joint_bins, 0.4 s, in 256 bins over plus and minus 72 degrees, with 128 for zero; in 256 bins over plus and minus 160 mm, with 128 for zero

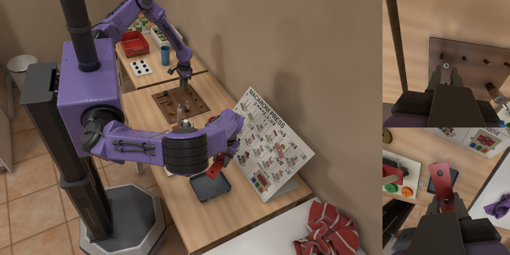R joints 131 42 35 114 -51 -67 28, 457 -219 980, 0 0 -100, 67 -74 0, 36. L joints 120 45 8 94 -48 -39 37, 462 421 830, 0 0 -100, 20 -98 0, 26. Torso joints 815. Base. Camera 159 -769 1825, 20 64 -74, 97 -24 5

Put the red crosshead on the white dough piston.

129 115 148 132 140 119 115 69 128 128 128 128 128 128 128 71 128 128 128 128
